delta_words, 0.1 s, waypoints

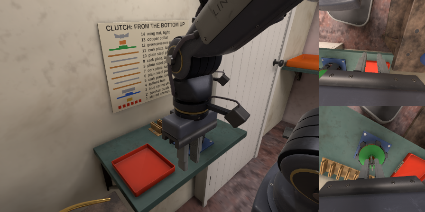R 104 300 522, 0 100 0, -36 0 -93, 12. L 54 276 293, 0 100 0, -78 0 -62, 26. Base. Camera 408, -2 43 90, 100 4 0

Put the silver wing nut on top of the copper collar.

R right 2 down 8 tipaway 0 close 12 L right 0 tipaway 0 B500500500
